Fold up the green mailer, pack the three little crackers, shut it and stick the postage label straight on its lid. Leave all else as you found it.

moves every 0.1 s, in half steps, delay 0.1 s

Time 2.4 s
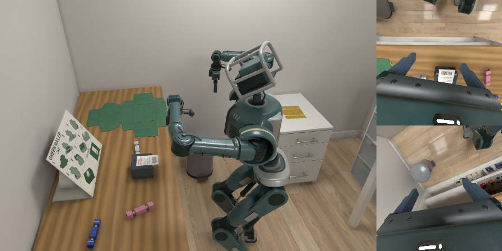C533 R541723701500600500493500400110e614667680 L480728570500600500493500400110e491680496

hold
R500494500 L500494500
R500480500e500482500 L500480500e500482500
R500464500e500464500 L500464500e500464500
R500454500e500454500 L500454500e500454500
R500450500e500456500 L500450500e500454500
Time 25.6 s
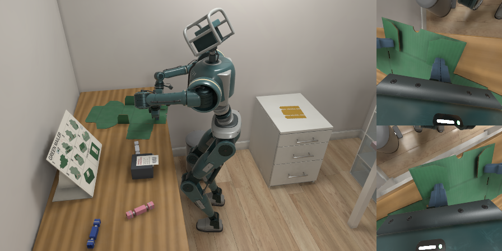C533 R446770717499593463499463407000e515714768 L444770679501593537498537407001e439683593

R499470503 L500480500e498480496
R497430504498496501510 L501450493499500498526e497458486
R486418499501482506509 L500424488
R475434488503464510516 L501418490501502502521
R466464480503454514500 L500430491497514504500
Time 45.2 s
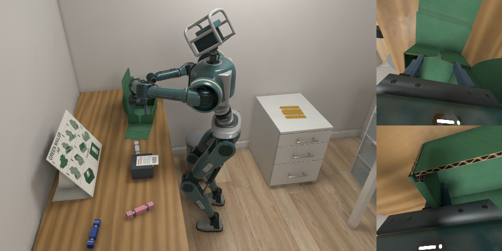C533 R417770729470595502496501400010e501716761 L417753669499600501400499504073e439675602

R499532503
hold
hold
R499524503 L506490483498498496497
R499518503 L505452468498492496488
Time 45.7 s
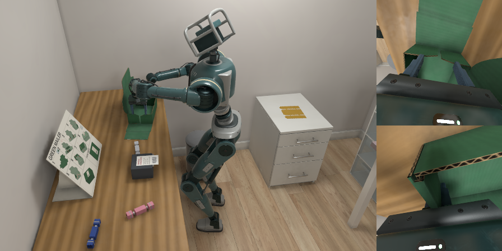C533 R417770729470596502496500400009e501716760 L417752669500600501400500504074e439675602

R499516503 L495446457501472502500
L493472449498454501486
L493498447499444498500e500480454
L493506449499442498489
L494506451500442500500
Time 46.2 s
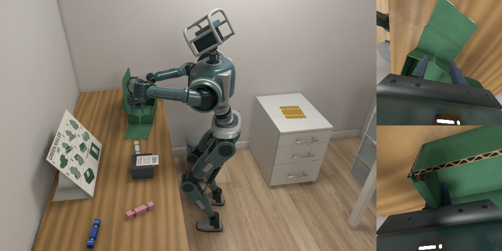C533 R417770729470596501496500400009e501716761 L417745656500600501405501469047e439668590

L494506451500442500489
L494506451500442500500
L492508452499442498489e507488462
L492508452499442498500
L494506451499442498489
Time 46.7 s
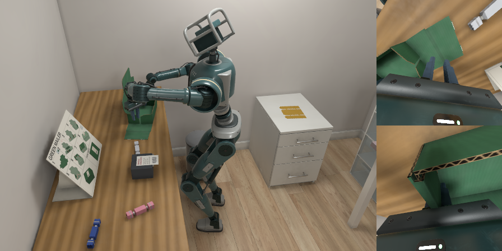C533 R417770729470596502496500400009e501716761 L415746643500600501435500424022e440665578

L494506451500440500500
L492508452500442500487
L493516449499442498500e510496465
L492530448499446498500e509502467
L495562457500464500500e504522477
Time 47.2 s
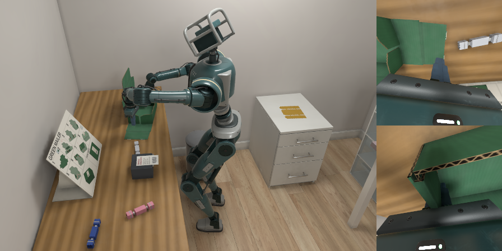C533 R417770729471596502496500400009e501716761 L414748629500600500484500401000e442664568

L498592467500482500500e497544490
L497596479e494550501
L496584489e495542507
Re501500502 L498560496
L498540501
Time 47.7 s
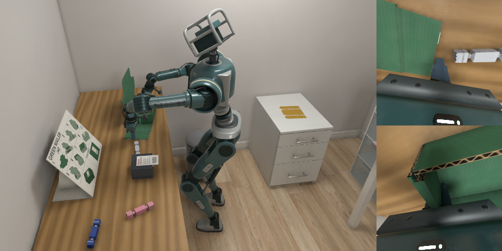C533 R417770729471596501496500400009e501716761 L413770622500600500496500400000e442673566

L497518504
hold
hold
L500506512
L501506522
L501504522
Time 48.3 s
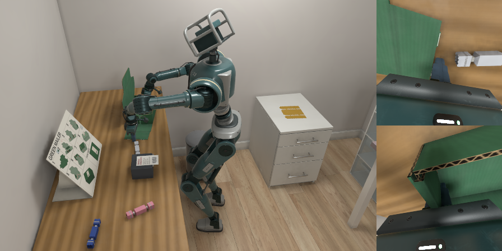C533 R417770729471596502496500400009e501715761 L413772623500600500496500400000e441676568

L501500513504500500500
L501488513513500499500
L501474513524500498500
L499460514536500499500
L500454521545502498500
